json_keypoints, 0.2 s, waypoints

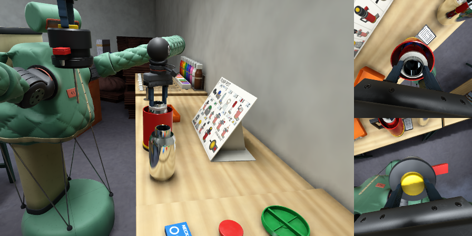R 344 -299 485, 0 0 -100, 30 -96 0, 54. L 603 -148 204, 0 0 -100, -68 -73 0, 52. Base. Camera 804 -988 467, -13 93 -36, 99 16 4
{"right": {"points": [343.4, -298.8, 605.2, 332.6, -263.5, 485.1, 354.5, -334.6, 485.3]}, "left": {"points": [603.1, -148.1, 324.1, 578.4, -174.1, 204.2, 627.3, -121.6, 204.1]}, "base": [0.0, 0.0, 0.000]}

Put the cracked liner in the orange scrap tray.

{"right": {"points": [343.5, -299.8, 606.3, 333.8, -268.7, 486.4, 352.6, -330.4, 486.2]}, "left": {"points": [603.8, -147.2, 336.4, 581.3, -172.1, 216.5, 626.7, -122.7, 216.4]}, "base": [-0.2, 0.0, -0.001]}
